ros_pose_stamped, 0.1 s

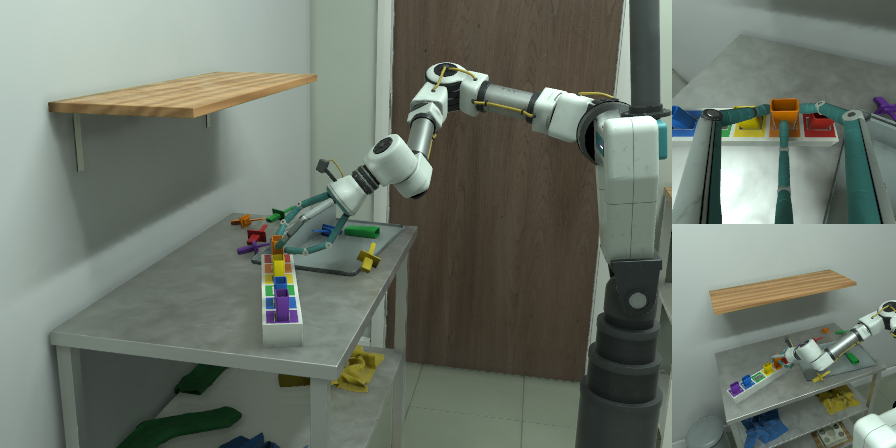R 710 74 95, 74 24 -63, -3 -92 -38, 31, tips 0 -27 199, 25 15 199, -8 5 195. Base. Camera 292 1532 567, 20 -94 -27, -98 -21 1
pose: {position: {x: 0.7097, y: 0.0738, z: 0.0949}, orientation: {x: -0.899, y: 0.094, z: -0.391, w: 0.173}}
gripper: {position: 0.0309}
thumb: {thumb_x: 0.0000, thumb_y: -0.0270, thumb_z: 0.1989}
index: {index_x: 0.0250, index_y: 0.0149, index_z: 0.1990}
middle: {middle_x: -0.0080, middle_y: 0.0048, middle_z: 0.1948}
base: {forward: 0.0000, left: 0.0000, turn_left: 0.000}

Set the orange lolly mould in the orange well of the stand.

pose: {position: {x: 0.7095, y: 0.0735, z: 0.0776}, orientation: {x: -0.898, y: 0.096, z: -0.393, w: 0.172}}
gripper: {position: 0.0159}
thumb: {thumb_x: 0.0000, thumb_y: -0.0144, thumb_z: 0.1959}
index: {index_x: 0.0121, index_y: -0.0022, index_z: 0.1940}
middle: {middle_x: -0.0080, middle_y: 0.0049, middle_z: 0.1944}
base: {forward: 0.0000, left: 0.0002, turn_left: 0.000}
